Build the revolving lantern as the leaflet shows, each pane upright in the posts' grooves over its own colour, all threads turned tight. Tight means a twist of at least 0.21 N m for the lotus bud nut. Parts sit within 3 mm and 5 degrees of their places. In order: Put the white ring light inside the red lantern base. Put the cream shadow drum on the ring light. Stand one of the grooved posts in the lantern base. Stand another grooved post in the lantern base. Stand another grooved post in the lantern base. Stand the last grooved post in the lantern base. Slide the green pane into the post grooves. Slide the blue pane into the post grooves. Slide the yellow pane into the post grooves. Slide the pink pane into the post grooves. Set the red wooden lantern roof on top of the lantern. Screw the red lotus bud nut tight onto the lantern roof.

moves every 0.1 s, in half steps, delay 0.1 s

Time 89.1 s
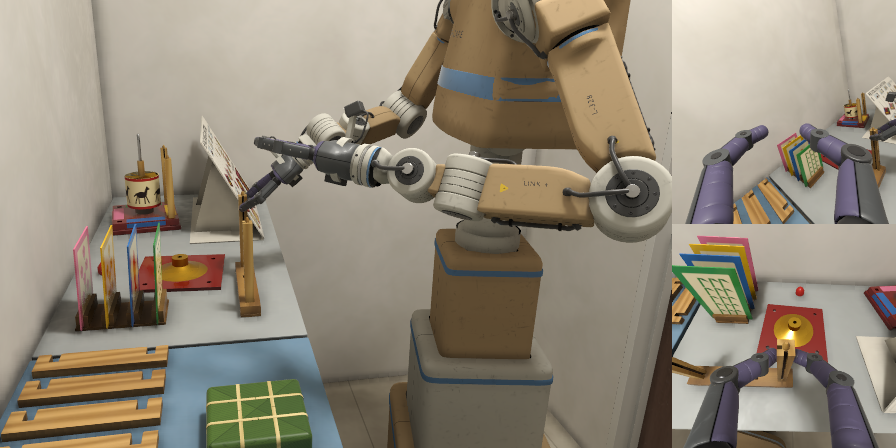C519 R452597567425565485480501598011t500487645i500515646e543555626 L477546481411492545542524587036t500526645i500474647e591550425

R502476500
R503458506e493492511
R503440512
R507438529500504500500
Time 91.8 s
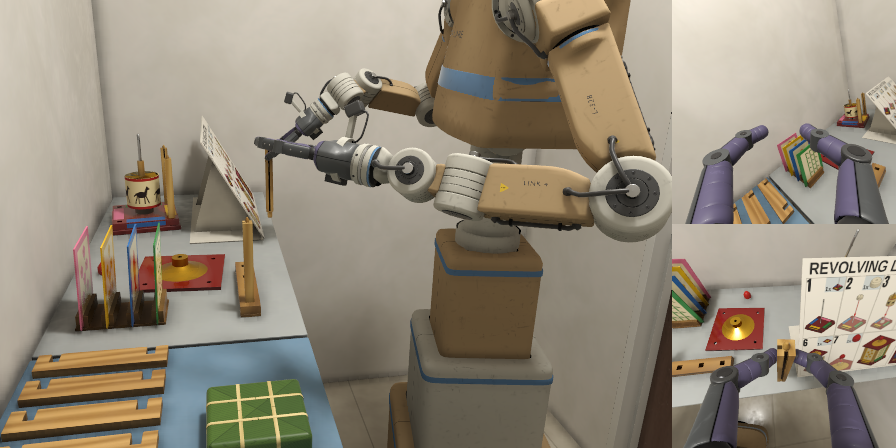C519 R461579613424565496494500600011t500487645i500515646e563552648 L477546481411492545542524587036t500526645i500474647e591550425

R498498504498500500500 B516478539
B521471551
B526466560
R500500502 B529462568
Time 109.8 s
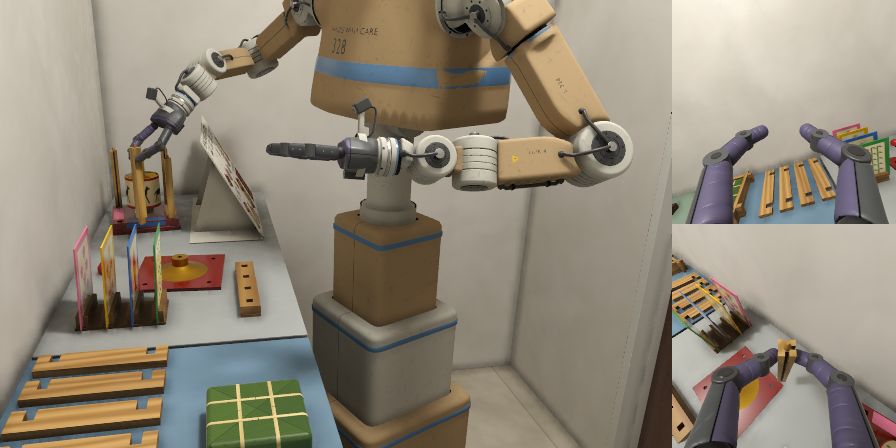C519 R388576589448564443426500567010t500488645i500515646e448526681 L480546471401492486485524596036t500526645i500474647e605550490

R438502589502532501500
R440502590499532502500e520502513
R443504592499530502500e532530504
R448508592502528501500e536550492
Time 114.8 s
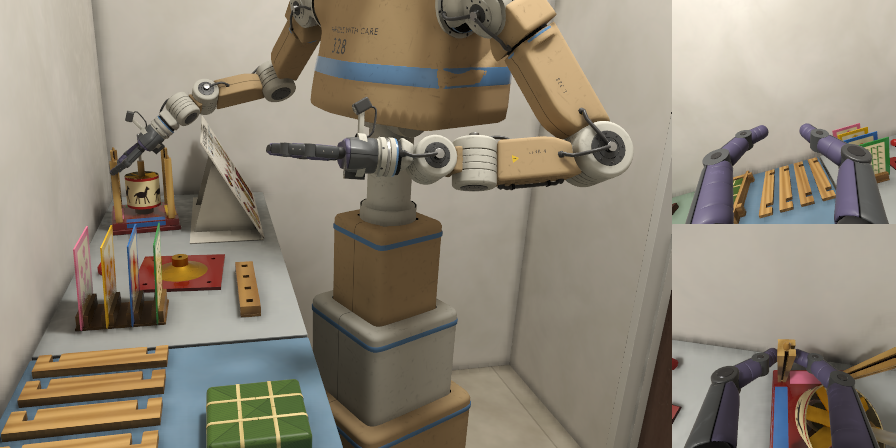C519 R359596634427564478470498595012t500487645i500516646e460541676 L480546471401492486485524596036t500526645i500474647e605550490

Rt500490500i500508500
Rt500487500i500511500
Rt500491500i500507500
Rt500497500
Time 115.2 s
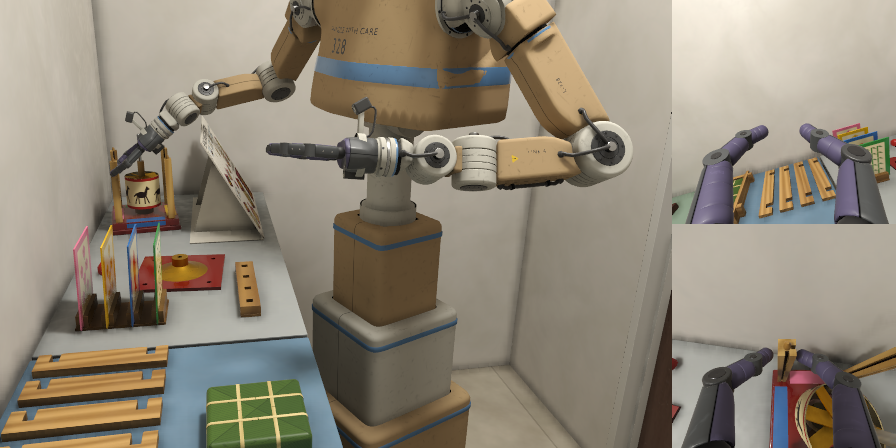C519 R358596634427564478470498595030t500477646i500523646e460541676 L480546471401492486485524596036t500526645i500474647e605550490

hold
hold
R506488501
R514472503
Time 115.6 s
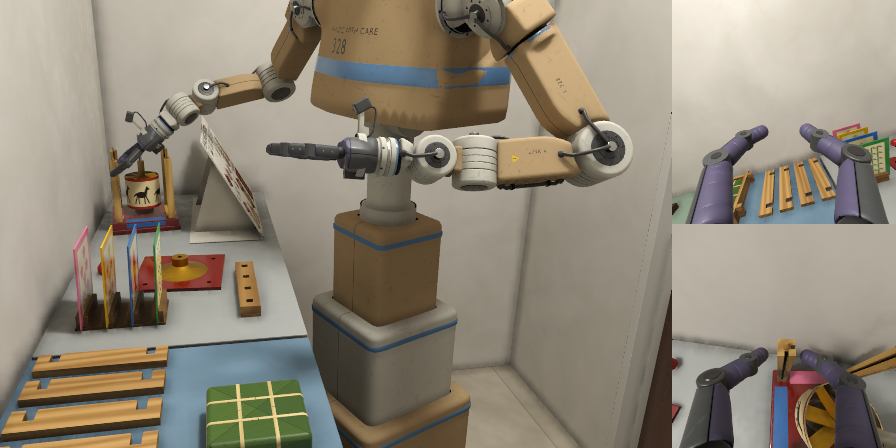C519 R358596634427564478470498595036t500474646i500526646e460541676 L480546471401492486485524596036t500526645i500474647e605550490

R522458501e507478524
R529450493500494500500
R537450474500488500500
R545458450500480500500
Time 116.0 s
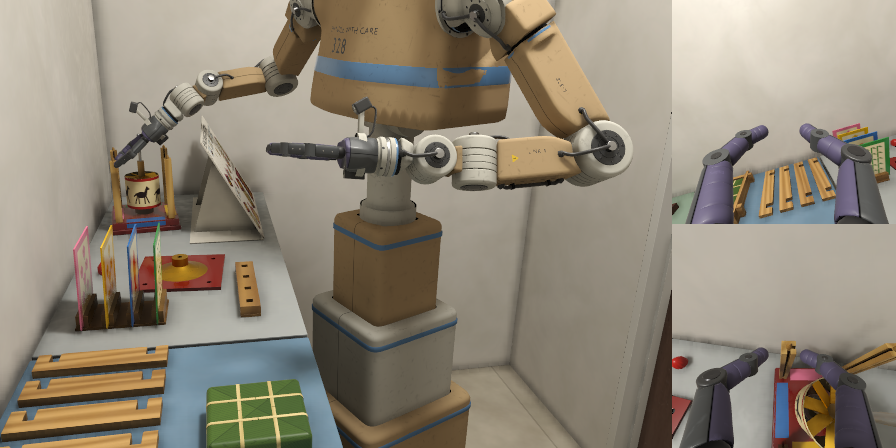C519 R362588634427564477469498595036t500474646i500526646e462537680 L480546471401492486485525596036t500526645i500474647e605549490

R551466427502474501500
R552474412502468501500
R551480410500466500500e483494498
R549484410500464500500e478494495
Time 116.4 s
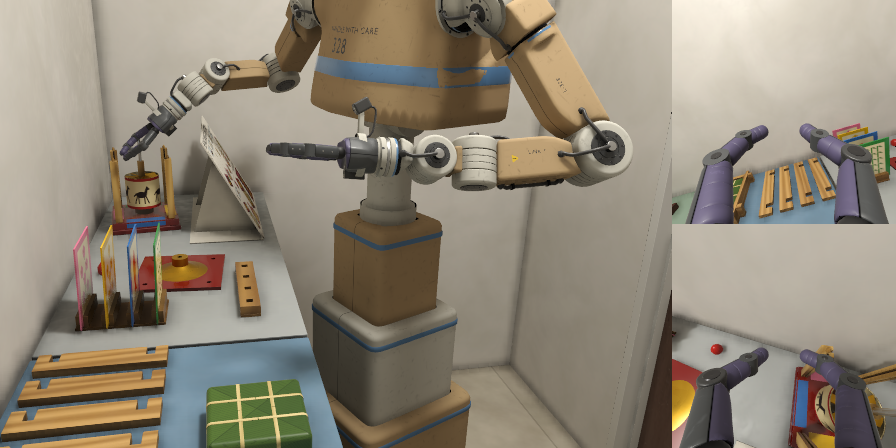C519 R372582619432564465452497588036t500474646i500526646e462536682 L480546471401492486485524596036t500526645i500474647e605550490

R548488412500464500500e474498488
R547490409498462499500
R544492415498462499500
R544494415500462500500
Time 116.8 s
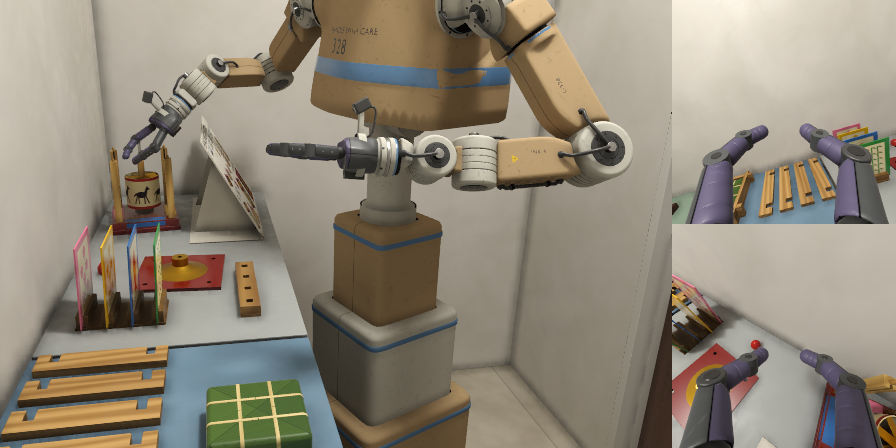C519 R382579600443564449431497573036t500474646i500526646e457536680 L480546471401492486485524596036t500526645i500474647e605550490

R543496416500462500500
R541496415500462500500
R539498416500462500500
R539498414500462500500
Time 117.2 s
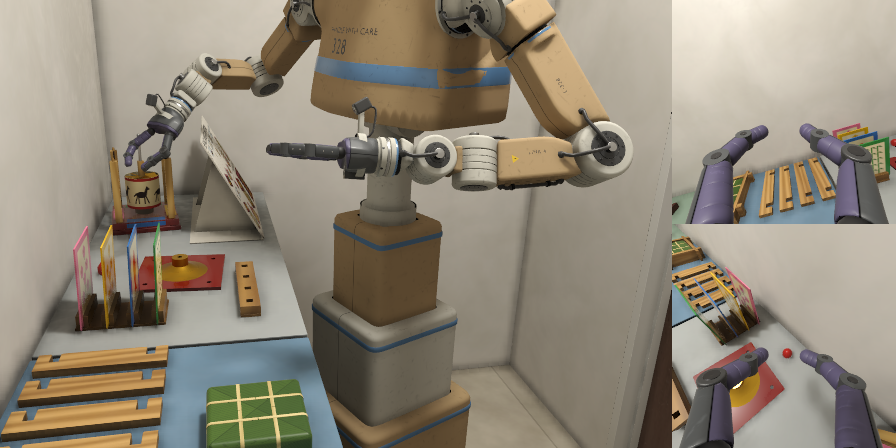C519 R391579581459564435414497551036t500474646i500526646e450538672 L480546471401492486485524596036t500526645i500474647e605550490

R540500413498462499500
R541502411500462500500
R541504411500464500500
R542504406500464500500
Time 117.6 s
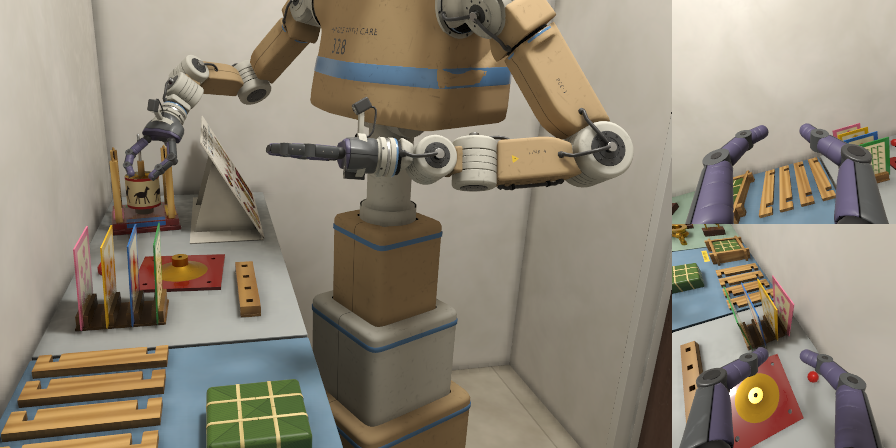C519 R400580562478564426403496525036t500474646i500526646e443542660 L480546471401492486485524596036t500526645i500474647e605550490

R541506408500464500500
R542512406500464500500
R539518407500468500500
R538522409500472500500
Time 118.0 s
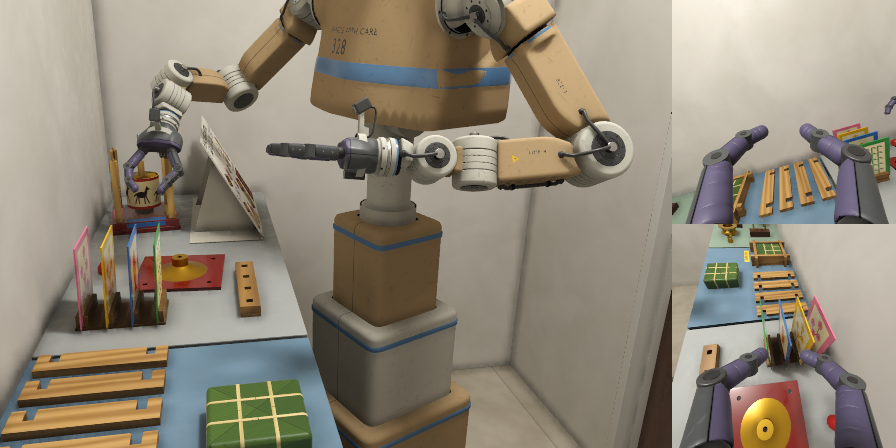C519 R409582541498564423400496499036t500474646i500526646e437543642 L480546471401492486485524596036t500526645i500474647e605550490

R530526428500478500500
R519530451500486500500
R511526476500492500500
R505514491
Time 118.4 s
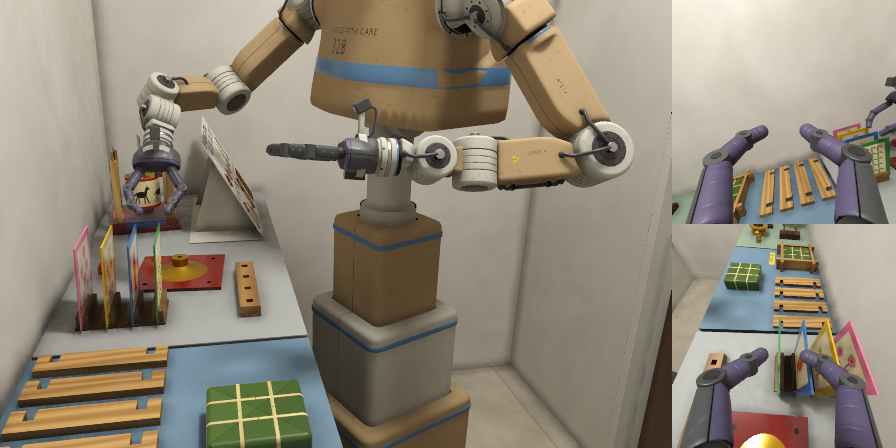C519 R416588525512564424402496482036t500474646i500526646e435542625 L480546471401492486485524596036t500526645i500474647e605550490

hold
R502500501
hold
hold
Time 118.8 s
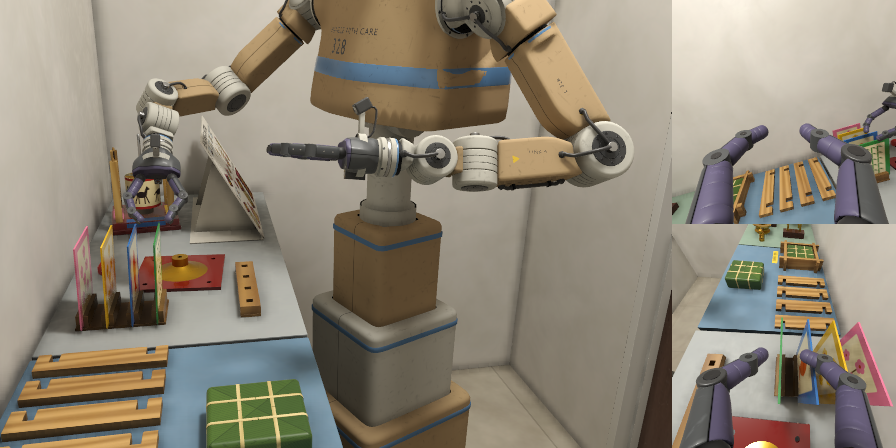C519 R416590523513564424402496480036t500474646i500526646e435543623 L480546471401492486485524596036t500526645i500474647e605550490

R501496503
hold
hold
R500498504
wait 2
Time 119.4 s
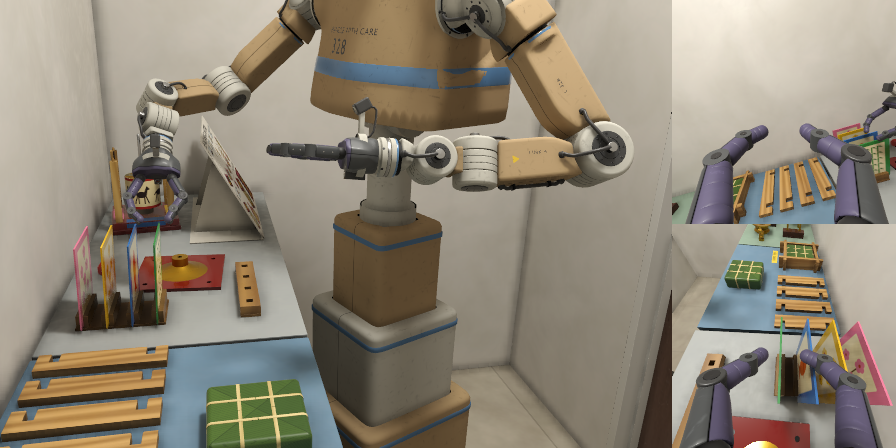C519 R416591524513564424402496481036t500474646i500526646e435543623 L480546471401492486485524596036t500526645i500474647e605550490

hold
R503506499t500510500i500490500
R506518494t500503499i500495499
R507526490500498500500t500513496i500480494
R506528489t500503501i500496501
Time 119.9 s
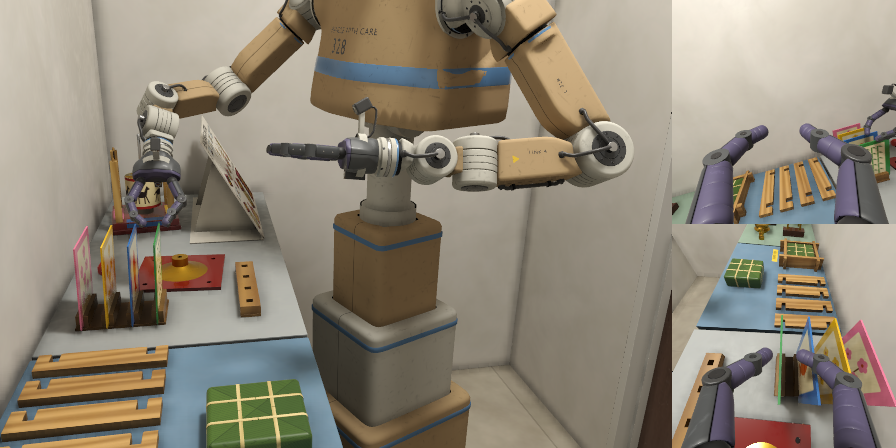C519 R416593523513564424402496480025t500480645i500521646e436543622 L480546471401492486485524596036t500526645i500474647e605550490

R505524491t500501502
R503516495t500498501i500501501
R503506499t500513495i500480492
Rt500501500i500501500
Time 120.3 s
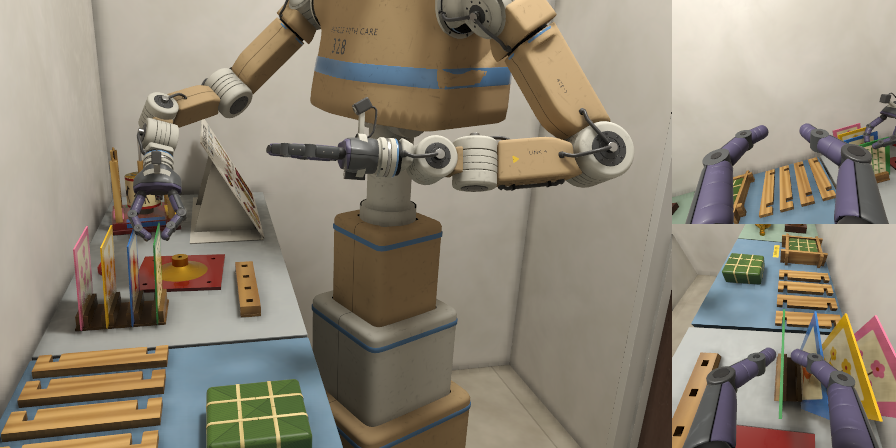C519 R417598521514564424402496479016t500483646i500515646e437543619 L480546471401492486485524596036t500526645i500474647e605550490

hold
R502498501t500494503i500511504
Ri500505502
Ri500501501
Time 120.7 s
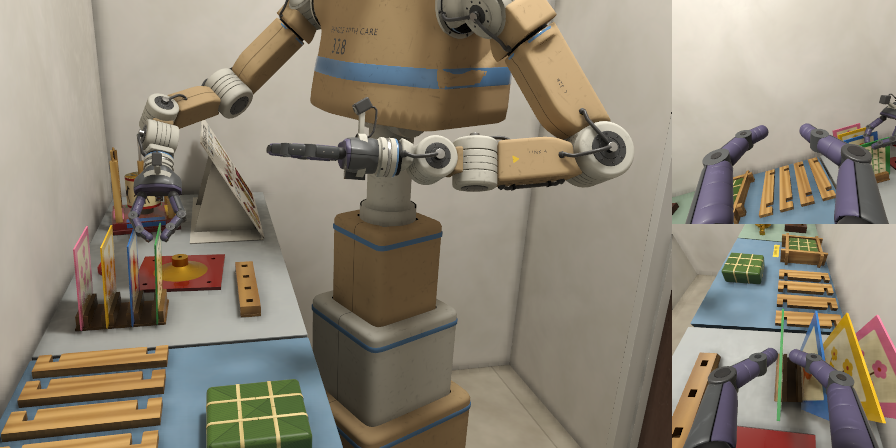C519 R417599521513564424402496480014t500484646i500515646e437544619 L480546471401492486485524596036t500526645i500474647e605550490

hold
hold
Rt500506500i500494500
hold
Rt500506500i500494500
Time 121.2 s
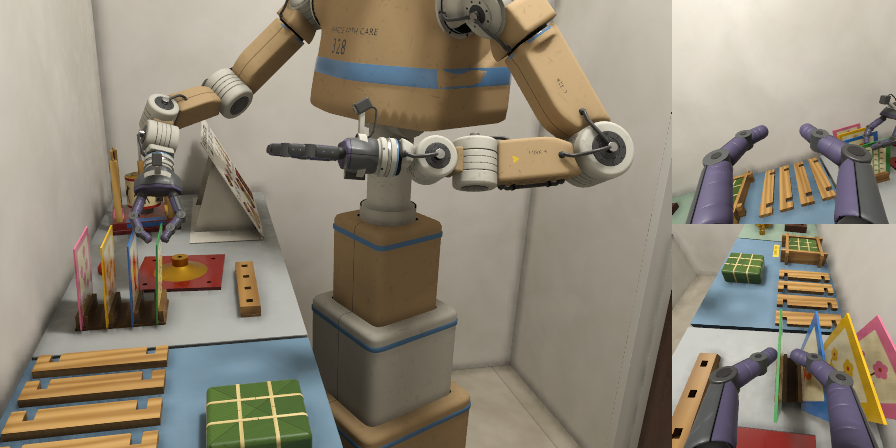C519 R417599520513564424402496480011t500486647i500514647e437544619 L480546471401492486485524596036t500526645i500474647e605550490

Rt500506500i500494500
Rt500506500i500494500
Rt500503499i500496499
R503488504t500507496i500488494
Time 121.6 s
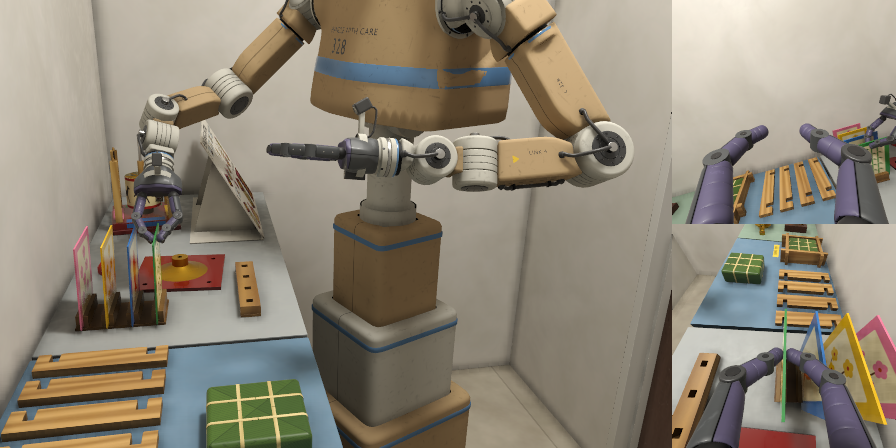C519 R417599520513564424402496480000t500492647i500509648e437544619 L480546471401492486485524596036t500526645i500474647e605550490

R503474504t500513493i500480489
R503460504t500516491i500476486
R500452509i500477487
R496448525t500516492
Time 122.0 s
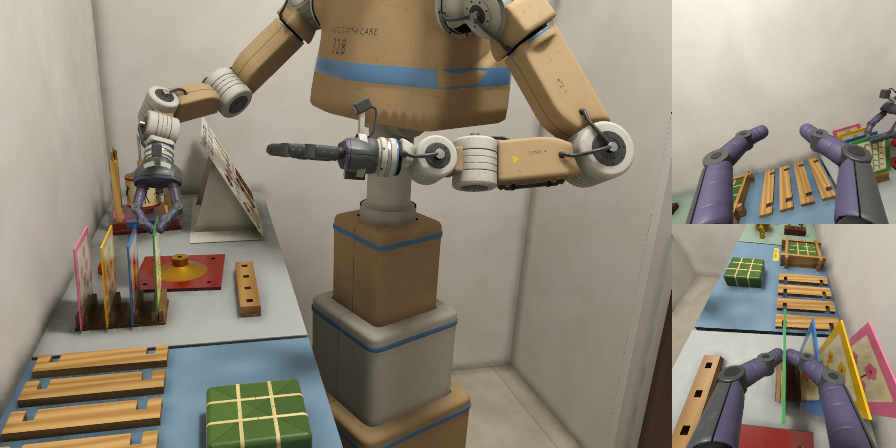C519 R417593521513564424402496480000t500493646i500507646e436543620 L480546471401492486485524596036t500526645i500474647e605550490

R486446547
R479446568
R474444581e478474566
R469442590
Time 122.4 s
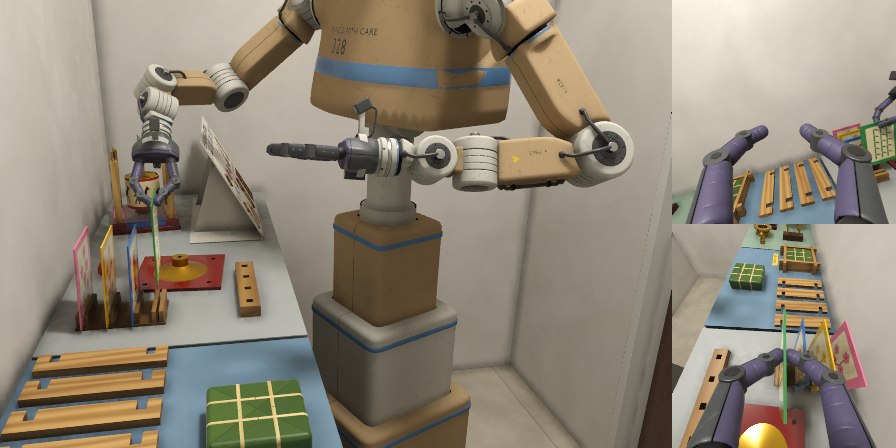C519 R414582532513564424402496480000t500493645i500507646e433541628 L480546471401492486485524596036t500526645i500474647e605550490

R468442592
R470444593e484460571
R471444591500502500500e482444579
R469446590500506500500e491442584
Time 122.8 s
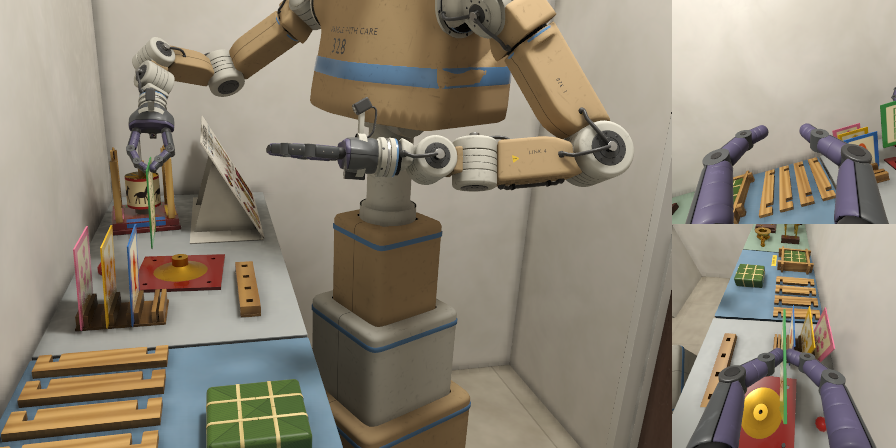C519 R407571551513564424402496480000t500493645i500507646e430534644 L480546471401492486485524596036t500526645i500474647e605549490

R471448591498514499500e504450584
R472448594499522497500
R473448592500526500500
R473450592500528500500e533460577
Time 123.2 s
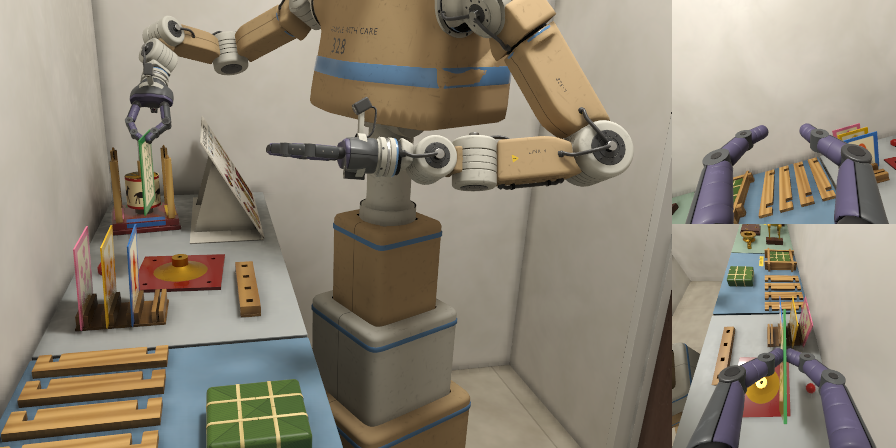C519 R400560571503564423400496493000t500493645i500507646e431523663 L480546471401492486485524596036t500526645i500474647e605549490

R471452591500532500500e540456576
R470452593500534500500e546450575
R475452589500534500500e546464559
R474452586500534500500e548496542
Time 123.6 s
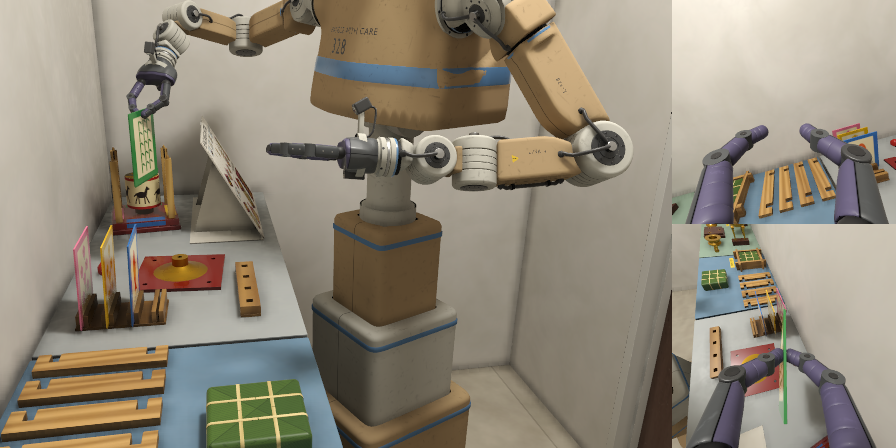C519 R393550591485564425401496517000t500493645i500507646e439513680 L480546471401492487485524596036t500526645i500474647e605550490

R473456588500536500500
R473460592500538500500e540520522
R472462594500540500500e538506523
R473464592500538500500e536490526
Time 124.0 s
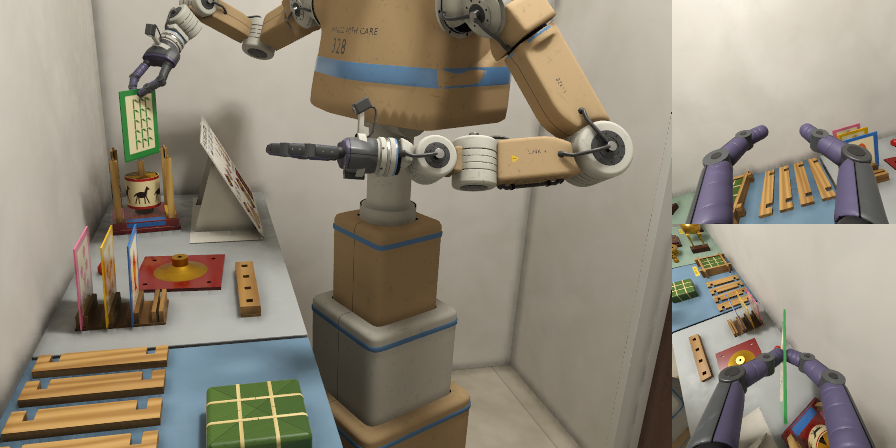C519 R386541610466564431409497542000t500493645i500507646e449514687 L480546471401492486485524596036t500526645i500474647e605550490

R471464591500538500500e534482525
R471466591500538500500e531478523
R469468595500540500500e526482519
R468474597501540498500e522488514
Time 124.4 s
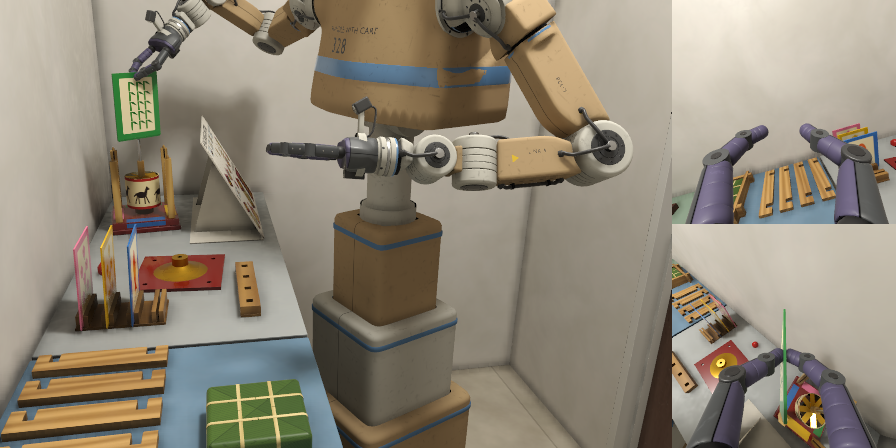C519 R379534630449564442424497565000t500493645i500507646e456511693 L480546471401492486485525596036t500526645i500474647e605549490

R468476601501540498500e517486511
R469484599502536501500e516494509
R469492604502536501500
R469504599500534500500
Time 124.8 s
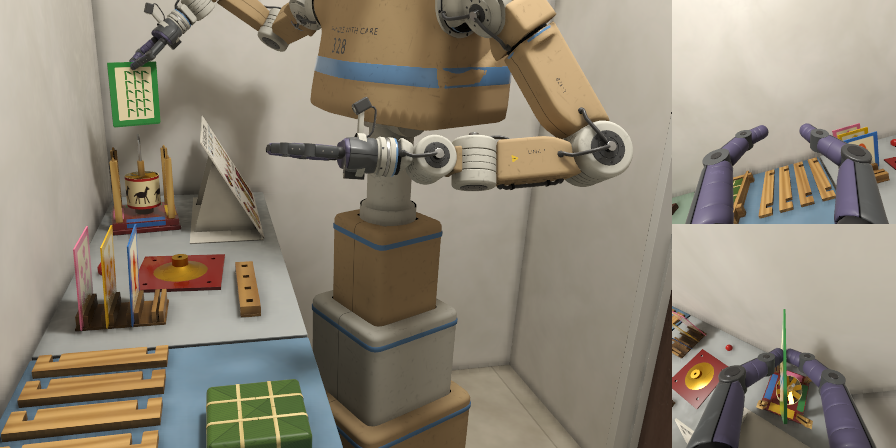C519 R371530651436564458444497583000t500493645i500507646e460508695 L480546471401492486485525596036t500526645i500474647e605550490

R471520591500532500500
R478538574502528501500
R486556556503524499500
R493560535500520500500
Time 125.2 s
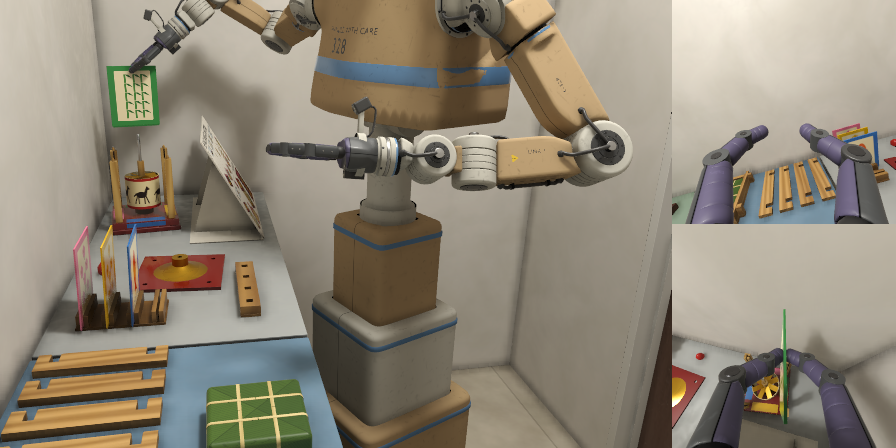C519 R364536669428564472462497592000t500493645i500507646e462510695 L480546471401492486485525596036t500526645i500474647e605550490

R499554518500514500500
R503540506
R504528500
R503518499500502500500
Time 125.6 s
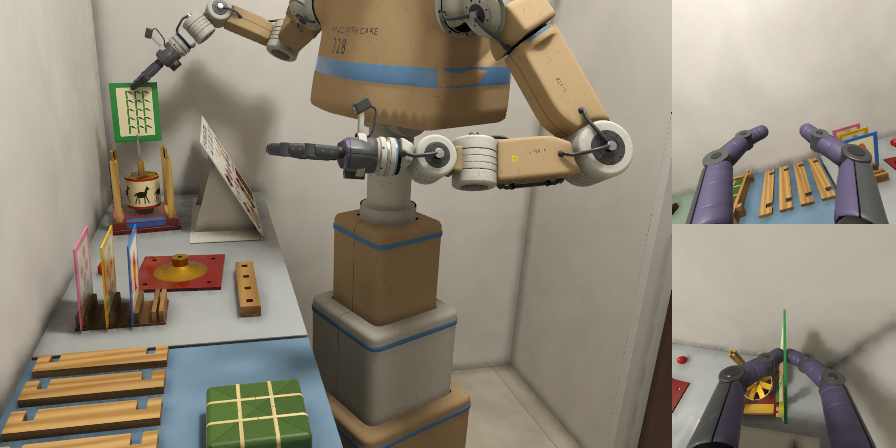C519 R364547673427564478469497595000t500493645i500507646e465516695 L480546471401492486485524596036t500526645i500474647e605550490

R503510499
hold
hold
hold
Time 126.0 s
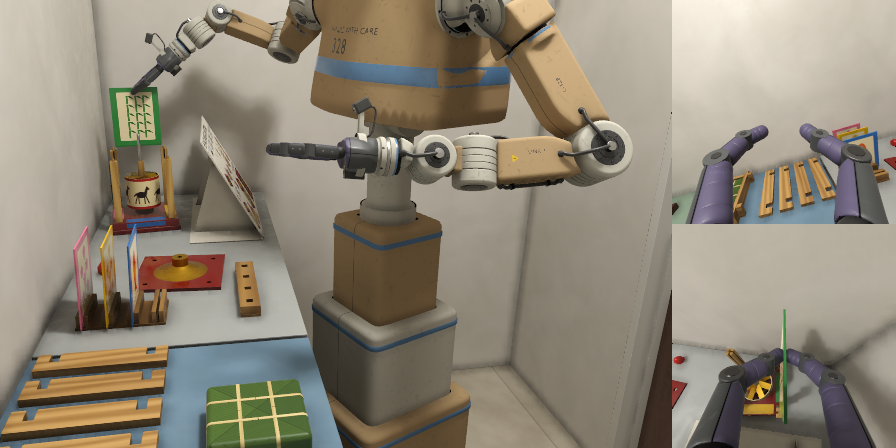C519 R363549673427564479470498595000t500493645i500507646e466517695 L480546471401492486485525596036t500526645i500474647e605550490

hold
hold
R506498497
hold
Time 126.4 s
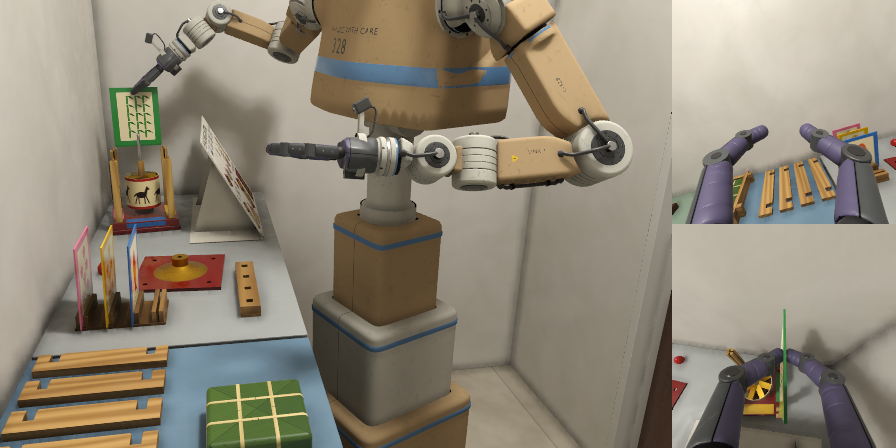C519 R363549673427564479470498595000t500493645i500507646e466517695 L480546471401492486485524596036t500526645i500474647e605550490

R504496497
hold
hold
hold
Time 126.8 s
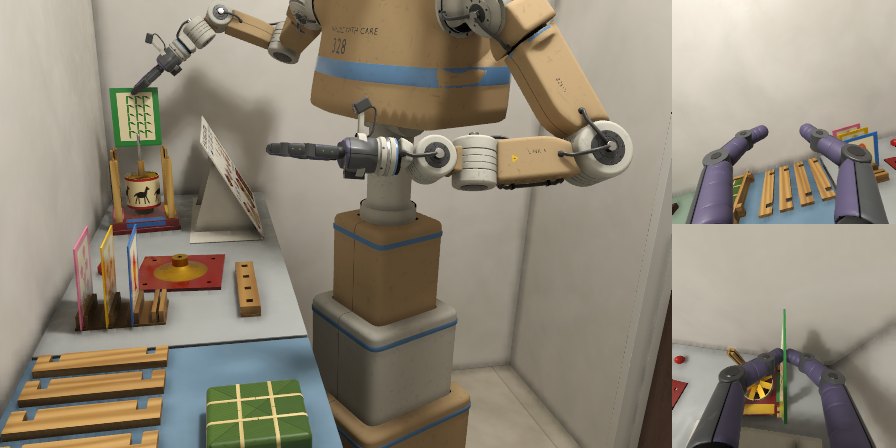C519 R364549672427564479470498595000t500493645i500507646e466517695 L480546471401492486485524596036t500526645i500474647e605550490

hold
hold
hold
hold
R502502501
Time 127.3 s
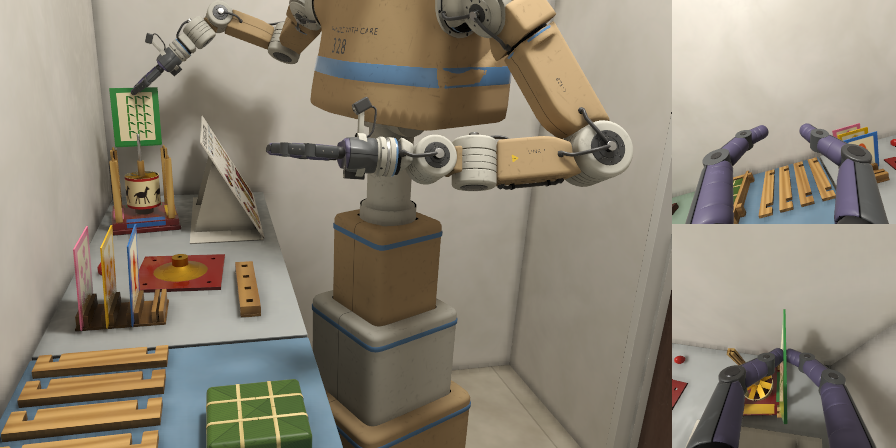C519 R364549672427564479470498595000t500493645i500507646e466517695 L480546471401492486485524596036t500526645i500474647e605550490

R501508503
hold
R502498501
R503500499
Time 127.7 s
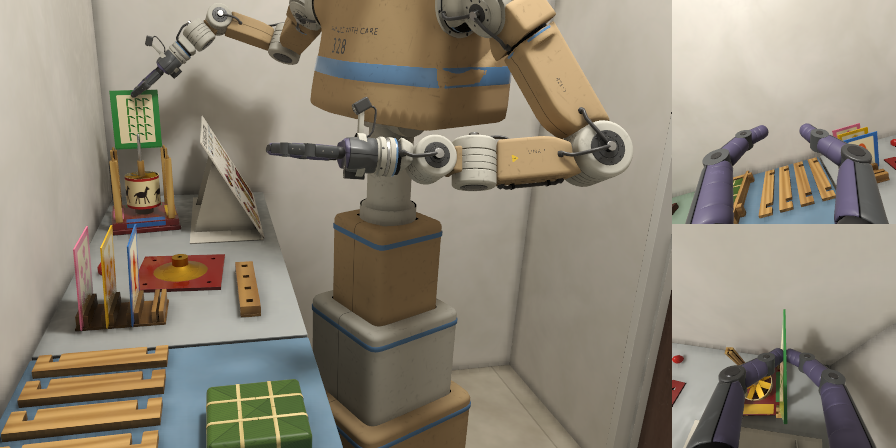C519 R363551673427565479470498595000t500493645i500507646e466518695 L480546471401492486485525596036t500526645i500474647e605550490

R503506499
R503510499
R504508500
R504502500
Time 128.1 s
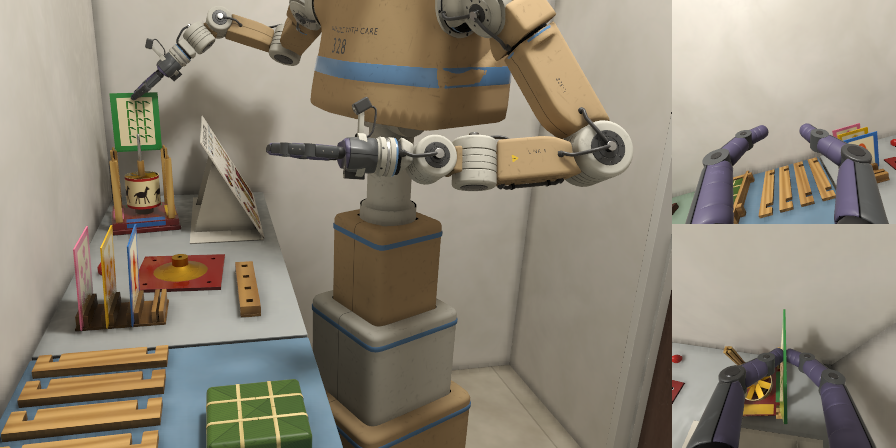C519 R363553673427565479470498595000t500493645i500507646e466518694 L480546471401492486485524596036t500526645i500474647e605550490

R503498499
hold
hold
R503512499
R503530499
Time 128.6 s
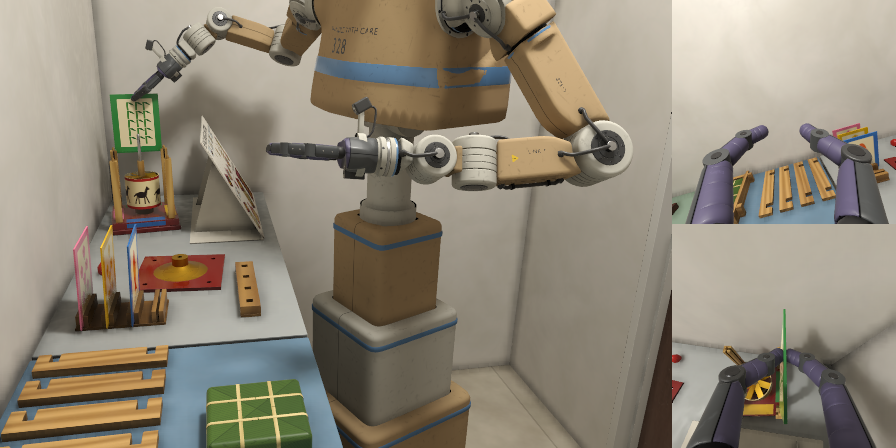C519 R363553673427564479470498595000t500493645i500507646e467519694 L480546471401492486485524596036t500526645i500474647e605550490

R503546499501500503500
R504558500
R504564500
R503564499
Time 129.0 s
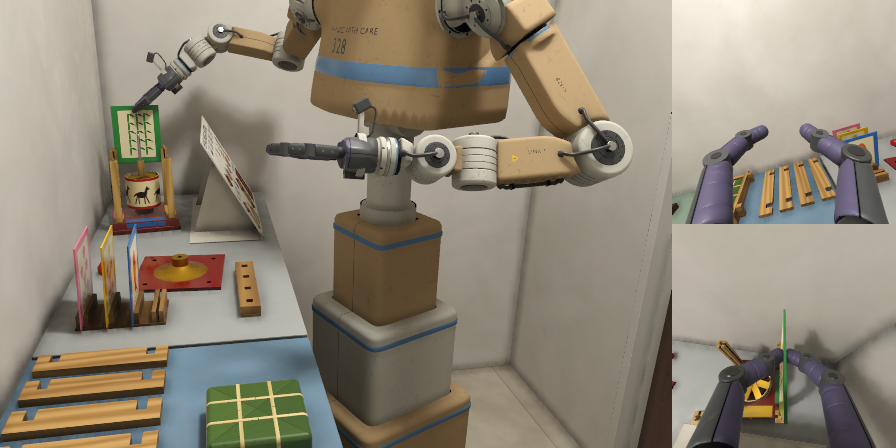C519 R363563673426564479470497595000t500493645i500507646e469523693 L480546471401492486485524596036t500526645i500474647e605550490

R503564499e506522489
R503564499e503520490
R504566500
R503562499
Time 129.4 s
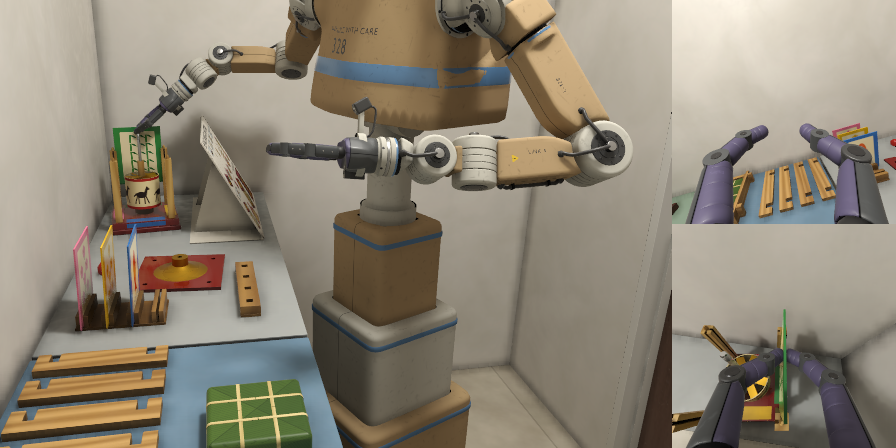C519 R363578673426564479470497595000t500493645i500507646e470529690 L480546471401492486485524596036t500526645i500474647e605550490

R503554499
R503540499
R504526500
R504516500
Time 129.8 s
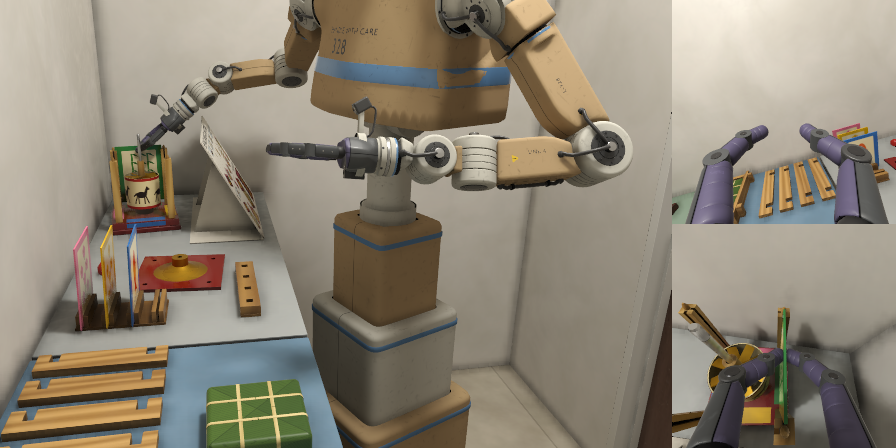C519 R363590673426564479470497595000t500493645i500507646e469534687 L480546471401492486485525596036t500526645i500474647e605550490

hold
R503498499
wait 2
Rt500508497i500487494
Rt500501500i500499500
Rt500498500i500502500
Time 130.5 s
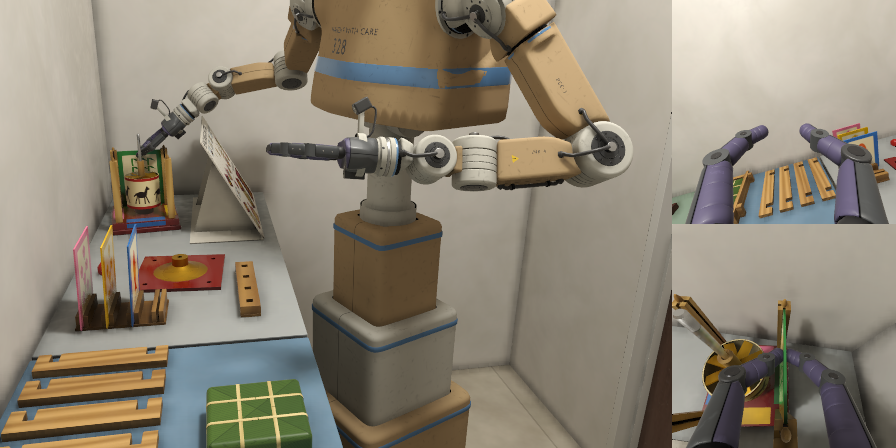C519 R363593673426564479470497595000t500493646i500507646e469535686 L480546471401492486485524596036t500526645i500474647e605550490

Rt500496500i500504500
Rt500489499i500510499
Rt500488500i500511500
Rt500492500i500508500
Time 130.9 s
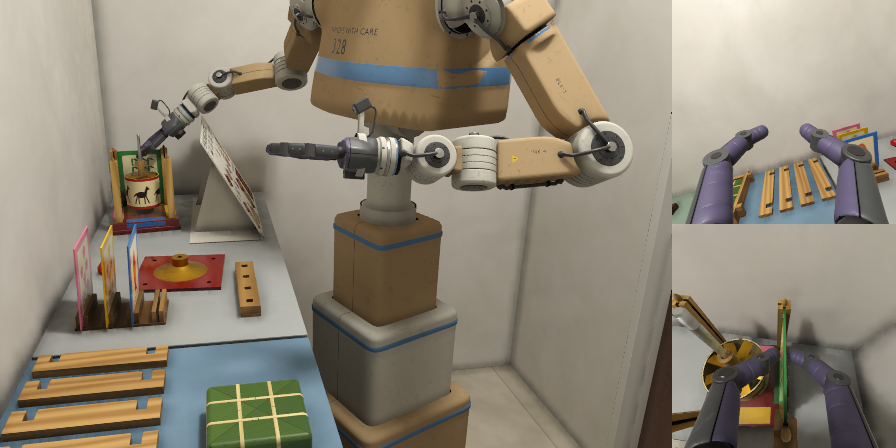C519 R363593673426564479470497595012t500485646i500514646e469535686 L480546471401492486485525596036t500526645i500474647e605550490

hold
Ri500501500
hold
R506486501
R514468503
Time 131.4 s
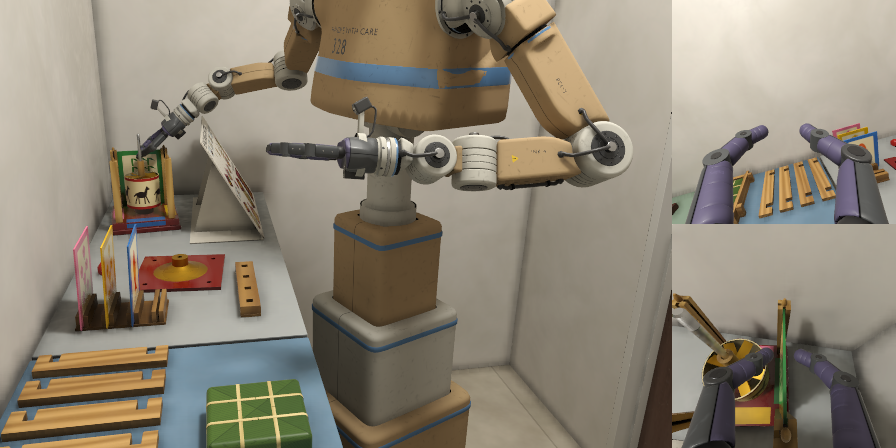C519 R363593673426564479470497595023t500480646i500520647e469535686 L480546471401492486485525596036t500526645i500474647e605550490

R526450494500496500500
R538436475501488498500
R548436453501482498500e531472523
R553446431501478498500e529478518
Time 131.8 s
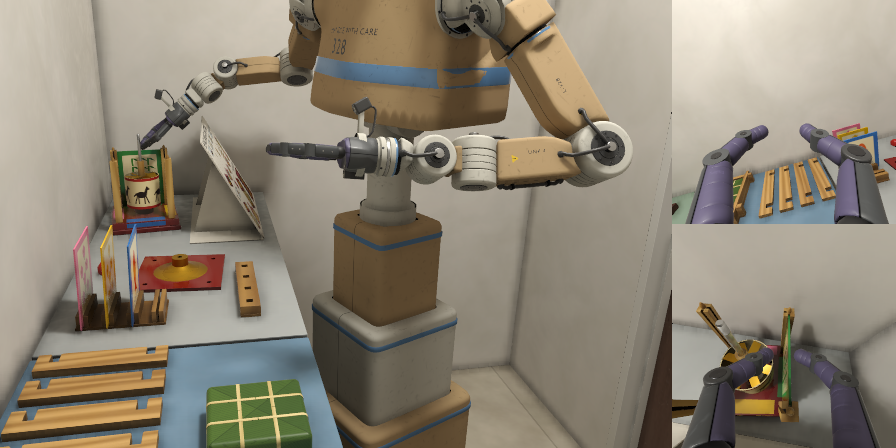C519 R368584671427564477467497594023t500480646i500520647e474531690 L480546471401492486485525596036t500526645i500474647e605550490

R553458415501476498500e524488511
R552470408499474497500e513496505
R551478402499472497500e505496503
R549484401501472498500e496496503
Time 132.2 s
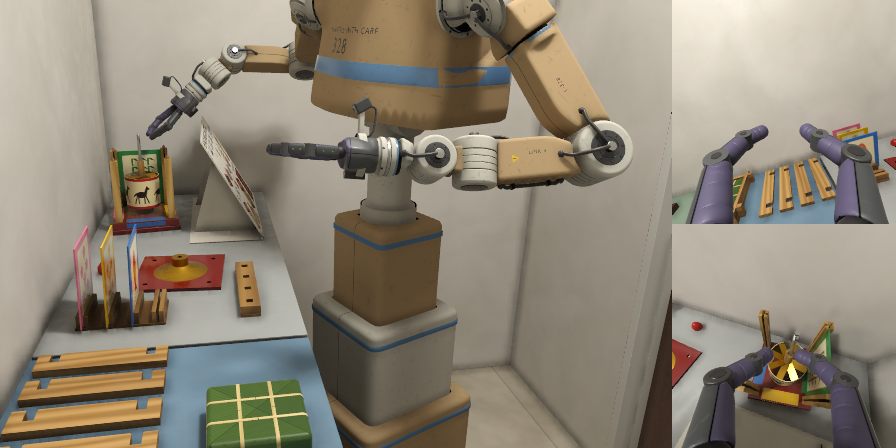C519 R379575654433565466452496587023t500480646i500520647e479528692 L480546471401492486485525596036t500526645i500474647e605550490

R546488398501470498500e486496501
R542490398501468498500
R538492396501468498500
R537496397501468498500
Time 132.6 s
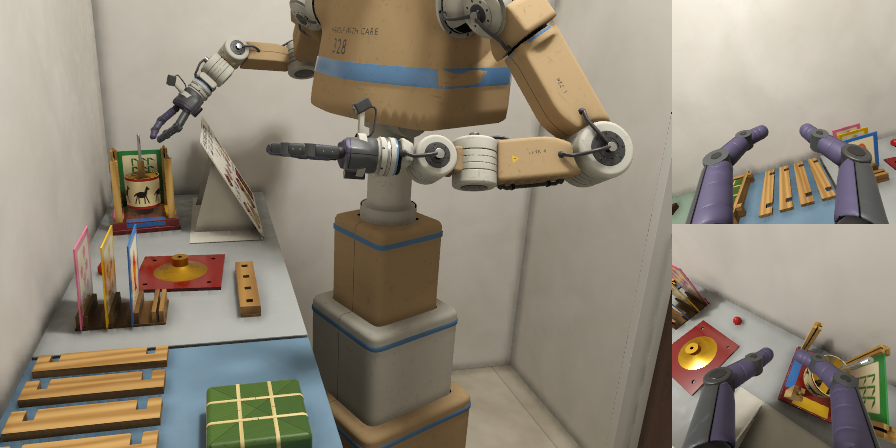C519 R388573633442567453434496575023t500480646i500520647e476528692 L480546471401492486485524596036t500526645i500474647e605550490

R534496396501468498500
R530498394502466496500
R528500394502466496500
R526502393501466498500
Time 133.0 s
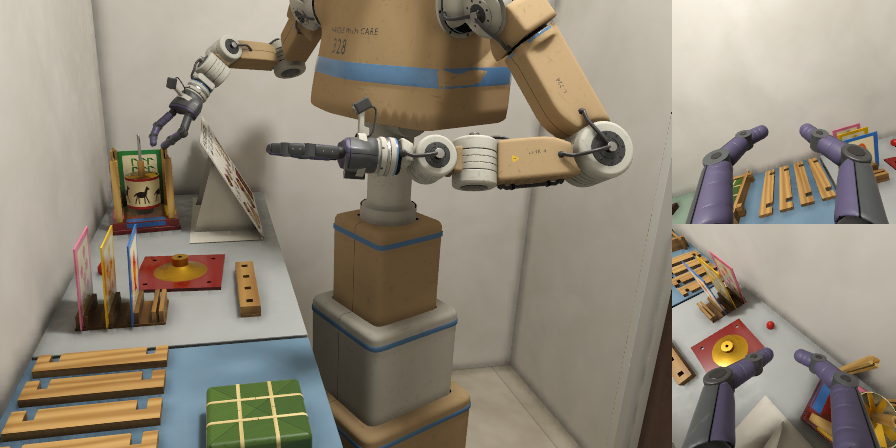C519 R396573610455568442419496558023t500480646i500520647e464527690 L480546471401492486485524596036t500526645i500474647e605550490

R522502396501466498500
R519504394503466499500
R514506394503468499500
R513508391501468498500
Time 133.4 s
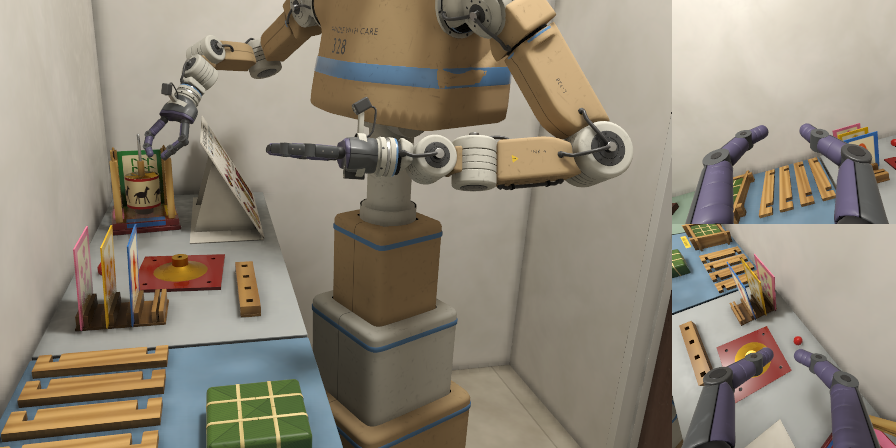C519 R401575587471570435407496537023t500480646i500520647e448528680 L480546471401492486485524596036t500526645i500474647e605550490

R513510391501468498500
R512510393502470501500
R510510389502470501500
R506512392503472499500
